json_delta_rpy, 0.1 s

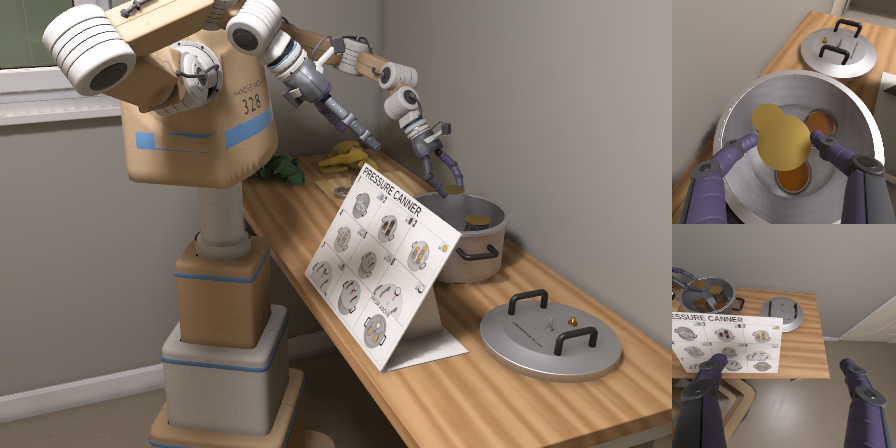R 345 -339 466, 62 26 -74, 47 -88 9, 126, tips 0 -74 146, 0 74 147. L 517 196 185, 56 -31 -77, -50 -87 -1, 59, tips 0 38 146, 0 -37 147. Base. Camera 478 -1450 801, -13 91 -40, 99 15 1

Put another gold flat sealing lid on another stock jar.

{"right": {"position": {"x": 0.1, "y": -0.3, "z": -0.1}}, "left": {"position": {"x": 1.3, "y": -16.1, "z": -2.3}, "rotation": {"roll": -0.2, "pitch": -0.1, "yaw": -4.8}, "grip": 0.35}}
